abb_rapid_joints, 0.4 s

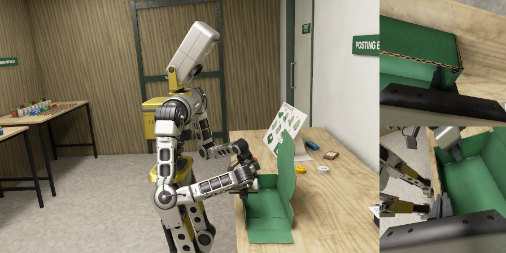R joints -2 27 -7 113 73 -95 108, 312 -137 866, -10 71 -70, 99 13 -1, 3. L joints 8 2 -44 108 -10 -99 49, 368 31 823, 36 5 -93, -13 99 0, 9. Torso joints 467. Base. Camera 420 -1306 1476, -25 93 -25, 97 24 -8
T_ROB_R: MoveAbsJ [-2.3,27.2,-6.9,112.9,72.7,-94.5,107.8], vmax, fine, tool0;
T_ROB_R: g_MoveTo 2.7;
T_ROB_L: MoveAbsJ [7.6,2.0,-44.2,108.2,-9.9,-99.1,49.2], vmax, fine, tool0;
T_ROB_L: g_MoveTo 9.3;
Set_torso [467.3];
Set_base [0.0,0.0,0.0];

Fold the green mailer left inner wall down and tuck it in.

T_ROB_R: MoveAbsJ [-2.0,27.1,-7.0,112.5,72.7,-94.7,108.1], vmax, fine, tool0;
T_ROB_R: g_MoveTo 0.0;
T_ROB_L: MoveAbsJ [5.5,3.9,-46.7,107.2,-13.8,-92.9,51.6], vmax, fine, tool0;
T_ROB_L: g_MoveTo 7.4;
